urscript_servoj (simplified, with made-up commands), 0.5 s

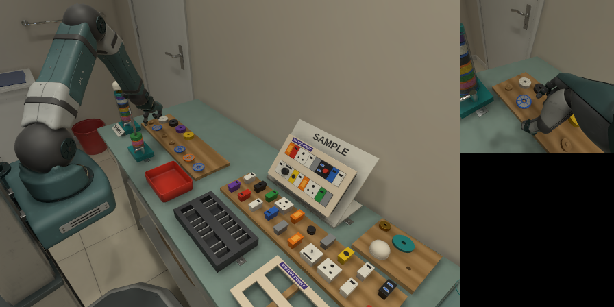R joints -37 47 103 -12 35, 538 403 104, -7 38 -92, 98 17 0, 38, tips 15 10 124, 15 83 125, 6 43 74. Torso joints 691. Base. Camera -14 -659 718, 58 58 -58, 70 -71 -1
servoj([-0.6500, 0.8150, 1.8062, -0.2177, 0.6106])
rq_move(154)
set_thumb([0.015, 0.010, 0.124])
set_index([0.015, 0.083, 0.125])
set_middle([0.006, 0.043, 0.074])
set_torso([0.691])
set_base([0.000, 0.000, 0.0000])

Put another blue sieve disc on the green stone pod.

servoj([-0.6621, 1.0243, 1.5270, -0.1562, 0.6152])
rq_move(152)
set_index([0.015, 0.084, 0.125])
set_middle([0.006, 0.044, 0.074])
set_base([0.000, 0.000, -0.0001])
